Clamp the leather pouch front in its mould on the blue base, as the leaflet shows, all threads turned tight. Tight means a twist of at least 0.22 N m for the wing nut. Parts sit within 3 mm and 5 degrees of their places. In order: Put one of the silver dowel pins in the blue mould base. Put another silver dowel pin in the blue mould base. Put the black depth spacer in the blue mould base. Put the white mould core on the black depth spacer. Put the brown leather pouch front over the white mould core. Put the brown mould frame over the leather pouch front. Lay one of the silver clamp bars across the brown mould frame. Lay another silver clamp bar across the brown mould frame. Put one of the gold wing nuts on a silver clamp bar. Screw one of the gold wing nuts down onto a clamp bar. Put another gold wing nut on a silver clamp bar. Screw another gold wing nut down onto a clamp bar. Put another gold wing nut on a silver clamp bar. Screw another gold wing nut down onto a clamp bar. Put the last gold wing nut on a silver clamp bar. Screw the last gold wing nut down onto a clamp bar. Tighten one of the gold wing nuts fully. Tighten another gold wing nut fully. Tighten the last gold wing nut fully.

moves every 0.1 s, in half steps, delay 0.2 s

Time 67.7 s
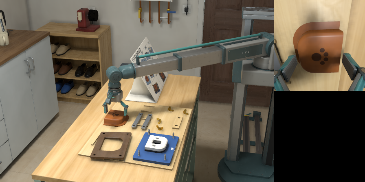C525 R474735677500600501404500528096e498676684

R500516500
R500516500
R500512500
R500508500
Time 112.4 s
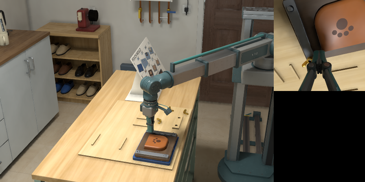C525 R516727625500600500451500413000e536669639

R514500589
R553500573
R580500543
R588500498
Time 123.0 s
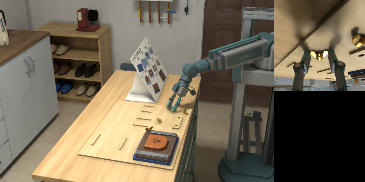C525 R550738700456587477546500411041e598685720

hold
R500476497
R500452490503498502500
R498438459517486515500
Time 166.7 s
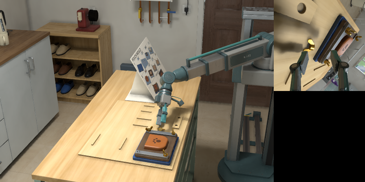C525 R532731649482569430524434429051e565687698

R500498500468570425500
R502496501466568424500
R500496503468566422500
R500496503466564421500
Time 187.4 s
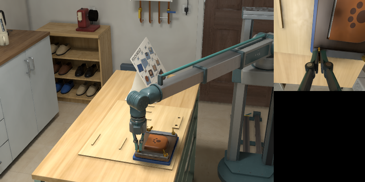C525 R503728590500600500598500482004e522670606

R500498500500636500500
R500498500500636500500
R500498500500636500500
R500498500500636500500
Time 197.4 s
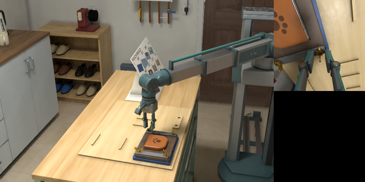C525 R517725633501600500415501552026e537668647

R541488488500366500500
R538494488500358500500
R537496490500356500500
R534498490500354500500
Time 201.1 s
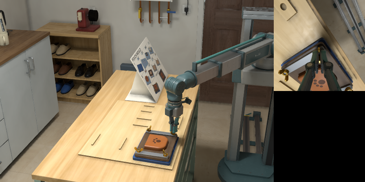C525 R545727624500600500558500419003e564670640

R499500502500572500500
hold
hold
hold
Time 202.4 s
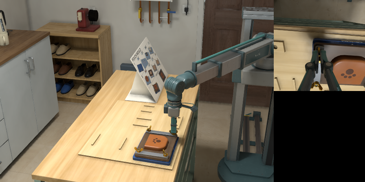C525 R545727624500600500478500402003e564670641

hold
hold
hold
R499500502502502501520
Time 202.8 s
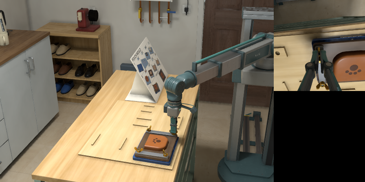C525 R545727624500600500467500406003e564670641

hold
hold
R500500500500502500500
hold
hold
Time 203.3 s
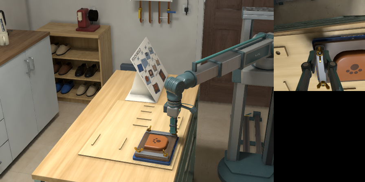C525 R545727625500600500466500406022e564670641

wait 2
R501476498
R499454492500494500500
R492440467500466500500
R483444438500430500500
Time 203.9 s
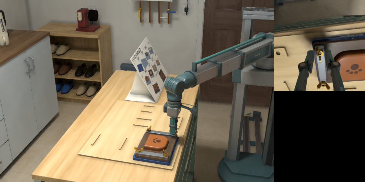C525 R545727624500600500466500406026e564670641

R476462418500396500500
R473478411501374498500
R475490415501364498500
R477498419500360500500
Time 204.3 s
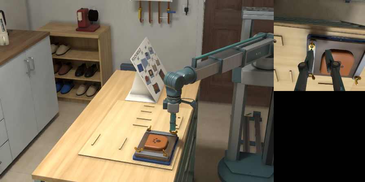C525 R543718617500600500494500400026e562662634

R480500421500358500500
R479500423500356500500
R478500425500356500500
R478502422500358500500
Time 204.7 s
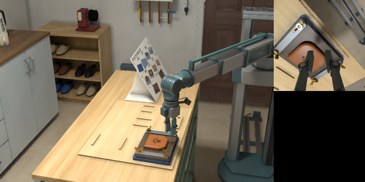C525 R539717604500600500563500422026e557661621

R477506419498360499500
R478514418498366499500
R480532429500386500500
R484548444499408502500
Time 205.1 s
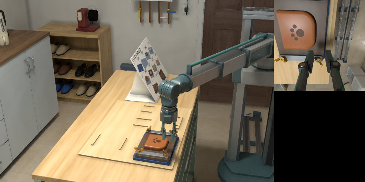C525 R536717592500600501599500488026e553661609

R490552466499442502500
R496548482
R499532494500488500500
hold
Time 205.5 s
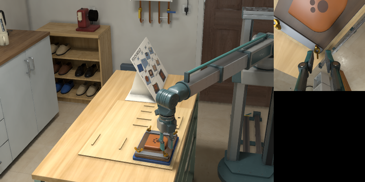C525 R533723582500600500591500542026e550666600

R500506500
hold
hold
hold
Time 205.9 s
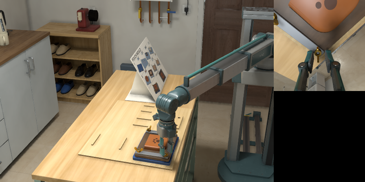C525 R533727581500600500588500547026e550670599

R496498499498500499474
R493498500
hold
R496500499500506500500
R498500499500538500500
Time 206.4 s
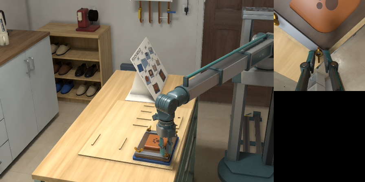C525 R532727581500600500588500547014e549670599

R500500500500574500500
R500500500500604500500
R498500499500620500500
R498500499500624500500
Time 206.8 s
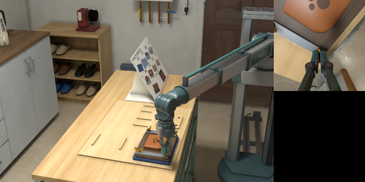C525 R532727581500600500597500526003e549670600

R498500499500626500500
R498500499500626500500
R498500499500620500500
R498500499500592500500
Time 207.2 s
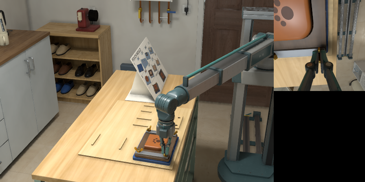C525 R532727581500600500592500461003e549670600

R497500500500560500500
hold
R497500500502514501500
hold
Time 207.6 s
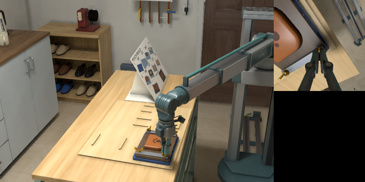C525 R532727581500600500563500423003e549670600

hold
hold
R497500500500500500500
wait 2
R497500500500522500500
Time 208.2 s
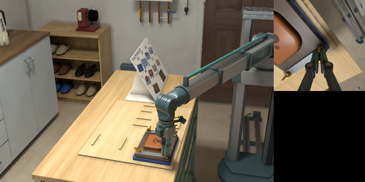C525 R532727581500600500560500420003e549670599

R497500500500546500500
R497500500500566500500
R497500500500572500500
R497500500500560500500
R497500500500542500500
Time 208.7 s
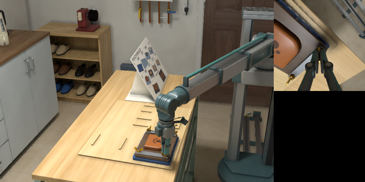C525 R532727581500600500545500411003e549670599

hold
hold
hold
hold
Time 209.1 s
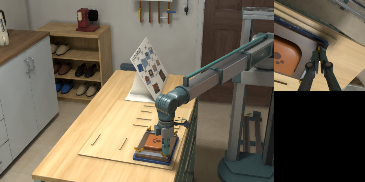C525 R532727581500600500521500402003e549670599

hold
R497500500500502500520
hold
hold
hold
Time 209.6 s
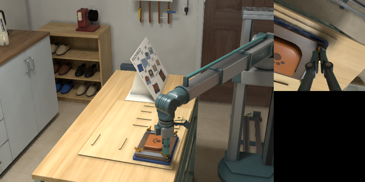C525 R532727581500600500519500402004e549670599

hold
hold
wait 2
R490480503500502500500
R477462508500508500500
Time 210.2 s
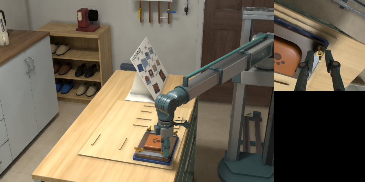C525 R532727581500600500519500402026e549670599

R444458516500524500500
R414468526500542500500
R389486533500560500500
R380498536500568500500
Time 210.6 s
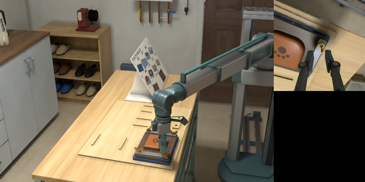C525 R527722583500600500512500401026e546666600

R390510532500562500500
R408522527500548500500
R440532518500530500500
R467536511500516500500
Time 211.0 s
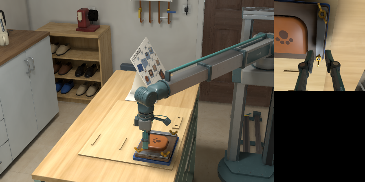C525 R509722588500600500478500402026e530665604

R489528505
hold
hold
hold
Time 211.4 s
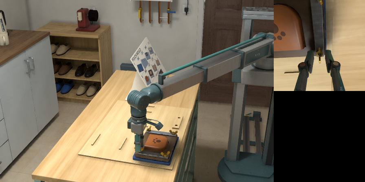C525 R504727590500600500469500405026e523669606

hold
R498500499502498501474
R496502499502494501500
hold
R497502500500498500500
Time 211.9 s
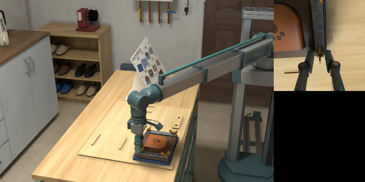C525 R504727590500600500469500405026e523670606

R497500500500506500500
R500500500500514500500
R500500500500514500500
hold
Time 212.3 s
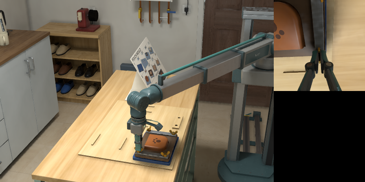C525 R503728590500600500470500405004e523670606

hold
hold
hold
R500498500500512500500
R500498500500520500500
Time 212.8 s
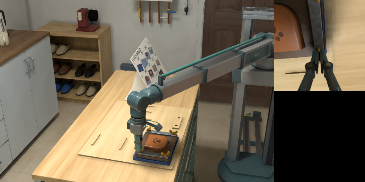C525 R503728590500600500465500406003e523670606

R500498500500524500500
R500498500500522500500
hold
hold
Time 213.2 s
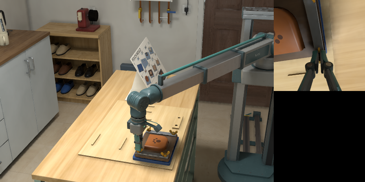C525 R503728590500600501458500409003e523670606

hold
R500498500500504500500
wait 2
R500498500500502500520
hold
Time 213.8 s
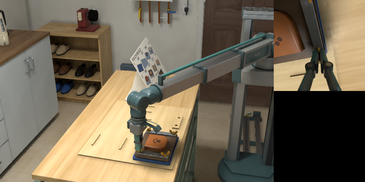C525 R503728590500600501454500411003e523670606

hold
hold
R500502500
hold
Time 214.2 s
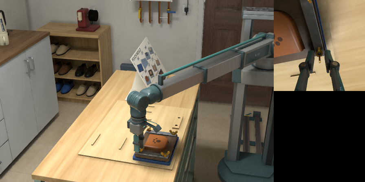C525 R503727590500600501453500412026e522670606

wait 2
R500472500500500500524
R500442500
R500410500
R500396500
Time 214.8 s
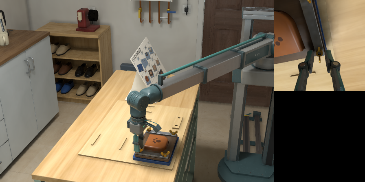C525 R503726590500600501453500412027e522670606

R500400500
R500412500
R500442500
hold
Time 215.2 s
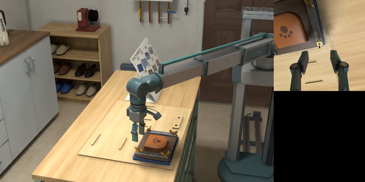C525 R503711590500600501453500412050e522657606

R500490500
hold
hold
hold
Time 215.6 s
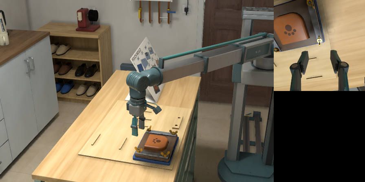C525 R503705590500600501453500412050e522650605

hold
hold
hold
hold
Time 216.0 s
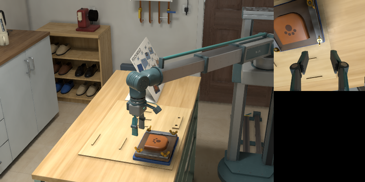C525 R503705590500600501453500412050e522650605

hold
hold
hold
hold
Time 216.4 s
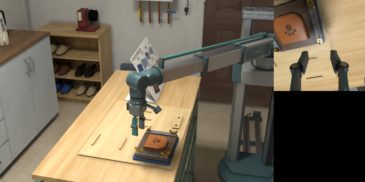C525 R503705590500600501453500412050e522650605

done
